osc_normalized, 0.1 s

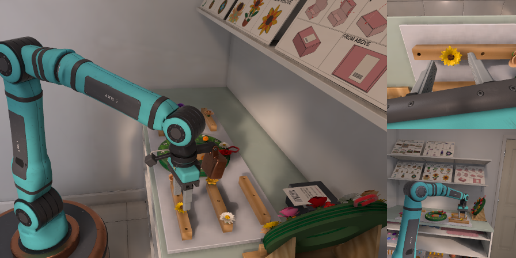R 620 -266 926, 0 0 -100, -41 91 0, 58. Base. Camera 629 -953 1499, 2 89 -46, 100 0 4

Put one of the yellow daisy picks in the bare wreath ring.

[0.001, 0.002, -0.040, 0.000, 0.000, 0.000, -0.05, 0.000, 0.000, 0.000]
